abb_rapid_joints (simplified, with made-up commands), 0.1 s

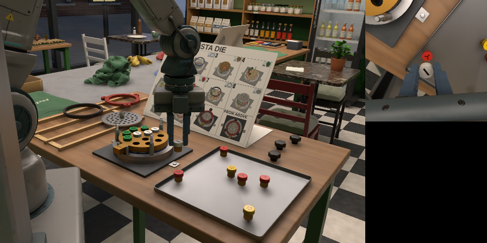R joints 47 17 -26 128 7 38 -67, 173 -353 107, -6 0 -100, -19 -98 1, 22. Torso joints 541. Base. Camera -528 -142 437, 89 -28 -36, -29 -96 3
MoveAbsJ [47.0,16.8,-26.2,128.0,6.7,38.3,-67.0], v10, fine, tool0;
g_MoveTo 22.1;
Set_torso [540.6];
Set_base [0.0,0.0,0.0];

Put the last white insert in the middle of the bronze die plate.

MoveAbsJ [38.8,15.8,-23.6,125.8,3.2,42.0,-60.5], v400, fine, tool0;
g_MoveTo 0.1;
Set_base [-0.1,0.0,0.0];
